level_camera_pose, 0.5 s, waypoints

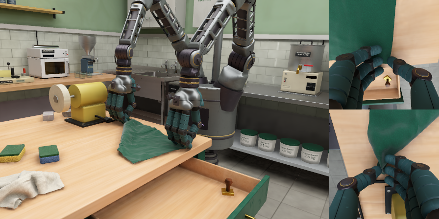R -215 393 1382, -2 100 -2, -63 -3 -78, 6, tips 0 -22 232, 37 14 235, 0 13 235, -37 13 235. L 104 399 1069, -1 100 -3, 73 3 69, 9, tips 0 23 231, 37 -19 234, 0 -15 234, -37 -13 235. Camera 1308, 1 24 97, 100 -4 0
R446598595498600498437497422006t500500500i500500500m500500500r500500500 L526600517499600497573503569009t500500500i500500500m500500500r500500500

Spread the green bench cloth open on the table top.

R446599595498600498437497422000t500509500i500491500m500491500r500492500 L526600517499600497573503569000t500493500i500507500m500509500r500508500
